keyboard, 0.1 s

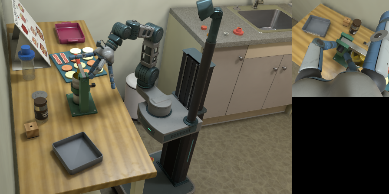R -165 891 1317, -48 67 -57, -30 48 82, 37, tips 0 -28 157, 124 0 138, 0 28 158, -124 0 139. Base. Camera 2173, 7 60 80, 99 -11 0

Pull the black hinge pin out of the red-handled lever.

> x11
